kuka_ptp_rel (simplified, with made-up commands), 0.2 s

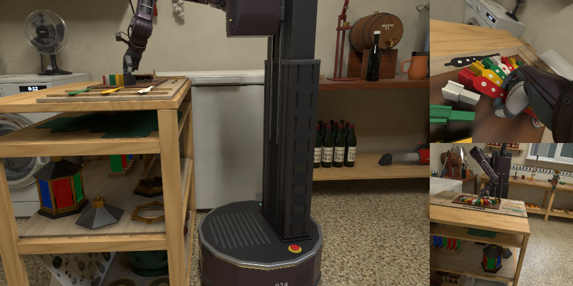R joints 108 21 -141 109 68 -76 171, 498 -164 878, 21 6 -98, 28 -96 0, 13, tips 14 21 91, 15 55 92, 6 37 58, -9 34 52, -18 34 47. Torso joints 654. Base. Camera 395 1126 944, -18 -95 -27, -98 19 -2

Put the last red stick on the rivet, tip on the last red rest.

GRIP(10.8)
SET_thumb({thumb_x 0.3, thumb_y -1.1, thumb_z 1.0})
SET_index({index_x -0.4, index_y 2.2, index_z 0.5})
